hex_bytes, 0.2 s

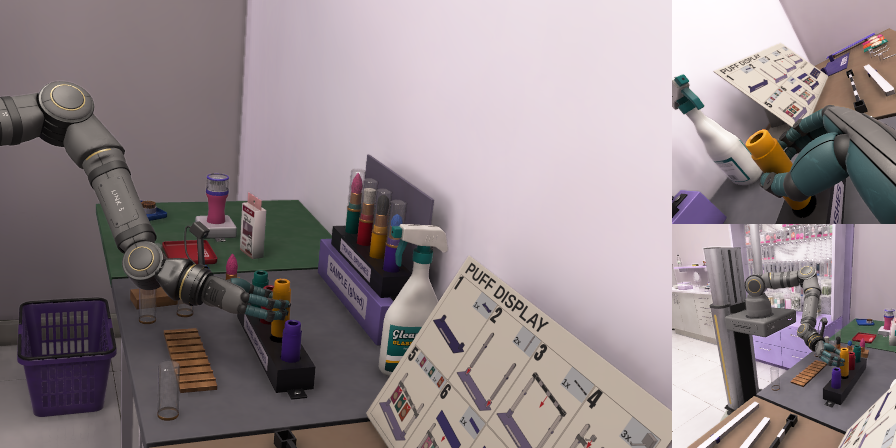R -43 521 1147, 91 22 35, 36 0 -93, 23, tips 12 21 104, 18 57 105, 4 58 105. Base. Camera 623, 3 32 95, 100 -9 0

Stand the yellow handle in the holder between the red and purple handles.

7EC7FF8158047D280FE47800800800800800800800800800800800800
